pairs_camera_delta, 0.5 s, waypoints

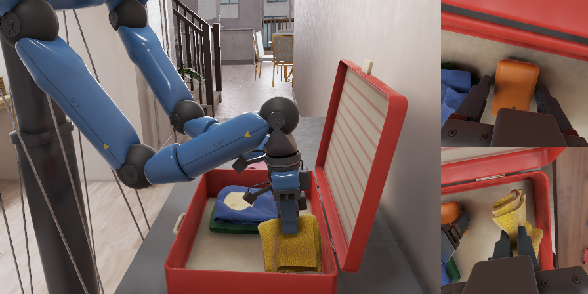R 139 157 799, 13 96 25, -11 26 -96, 13. L 179 224 987, 19 93 30, -10 32 -94, 73. Base. Camera 574, -4 -95 -32

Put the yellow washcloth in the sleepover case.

R: position x=+0 y=-1 z=+0 rotation rx=-0.1 ry=+0.1 rz=+0.0 grip=-5 | L: position x=-3 y=-69 z=-13 rotation rx=+0.5 ry=+0.6 rz=-0.2 | base forward=+0 left=+0 turn_left=+0.0
